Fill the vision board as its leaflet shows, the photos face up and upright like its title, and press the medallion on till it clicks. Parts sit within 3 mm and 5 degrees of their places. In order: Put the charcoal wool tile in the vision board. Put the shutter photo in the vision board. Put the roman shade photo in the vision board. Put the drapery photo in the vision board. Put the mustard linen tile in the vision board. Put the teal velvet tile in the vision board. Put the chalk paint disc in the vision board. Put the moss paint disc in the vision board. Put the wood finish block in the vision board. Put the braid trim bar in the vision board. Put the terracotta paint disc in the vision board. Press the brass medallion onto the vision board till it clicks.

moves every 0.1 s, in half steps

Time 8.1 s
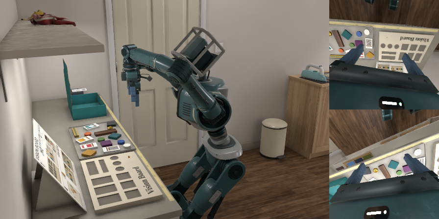C519 R455642699501600501521500402110e477599769 L459609621500600500520500402110e513567570

hold
R499500507
R496500517
R495500535
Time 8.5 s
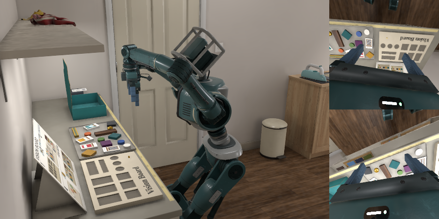C519 R454642701501600501521500402110e477600770 L459609621500600500520500402110e513567570

R497500554
R504500576
R513500597
R526500602
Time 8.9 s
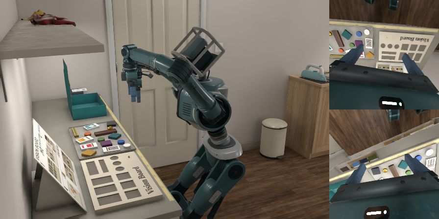C519 R456642719501600500521500402110e487607781 L459609621500600500520500402110e513567570

R536500595
R538500579
R535500561
R525500544
